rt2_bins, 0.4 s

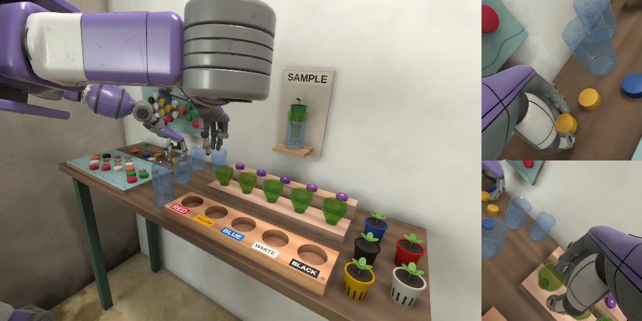R 409 -327 967, 0 -1 -100, 100 0 0, 32, tips 15 23 124, 23 71 126, 6 70 125, -10 40 66. L 621 -62 820, 0 0 -100, -70 71 0, 25, tips 15 -28 124, 24 -67 126, 6 -68 125, -10 -41 65. Base. Camera -195 -610 1189, 89 29 -36, 32 -95 4

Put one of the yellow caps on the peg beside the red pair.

0 128 128 128 128 128 128 169 128 128 128 128 128 128 128 128 128 128 128 128 92 172 144 128 128 128 231 128 126 128 128 130 127 128 129 127 128 128 126 128 128 128
